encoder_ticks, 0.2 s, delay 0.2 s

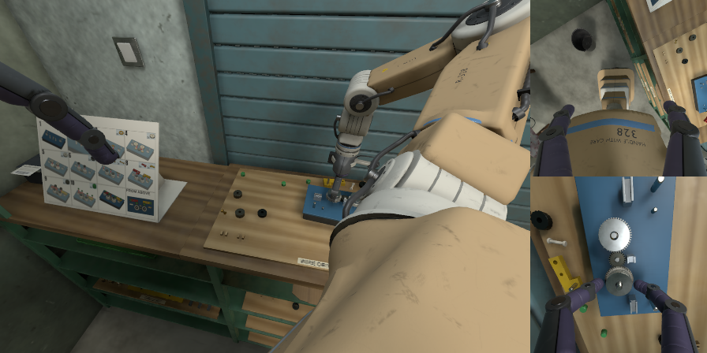R joints 18 118 -51 114 -51 13 0, 174 -590 76, 0 0 -100, -21 98 0, 44, tips 0 -30 146, 0 30 147. L joints 166 -18 -130 64 -2 92 -40, 280 -46 437, 0 0 -100, 0 -100 0, 126, tips 0 75 146, 0 -74 147. Torso joints 515. Base. Head -54 40. Camera 68 -73 544, 44 -62 -65, -81 -58 0
2252,3396,1467,3344,1471,2193,2046,44,0,-30,146,0,30,147,3936,1838,564,2775,2030,3099,1598,126,0,75,146,0,-74,147,515,0,0,2048,1430,2505

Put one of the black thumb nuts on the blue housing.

2241,3427,1548,3371,1427,2231,2054,36,0,-27,146,0,26,146,3935,1838,563,2775,2030,3099,1597,126,0,75,146,0,-74,147,515,0,0,2048,1431,2505
